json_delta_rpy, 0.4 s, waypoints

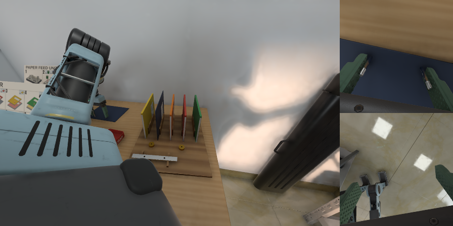R 471 -372 186, 0 0 -100, 0 -100 0, 110. L 168 790 29, -1 -1 -100, -68 73 0, 85. Base. Head 56 33. Camera 200 74 409, 47 70 -54, 83 -56 0

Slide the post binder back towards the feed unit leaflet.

{"right": {"position": {"x": 0.0, "y": -0.3, "z": 0.0}}, "left": {"position": {"x": 4.1, "y": -5.8, "z": 0.0}, "rotation": {"roll": 0.5, "pitch": 0.4, "yaw": 17.6}, "grip": 0.69}, "base": {"forward": -0.2, "left": 0.1, "turn_left": 0.0}}
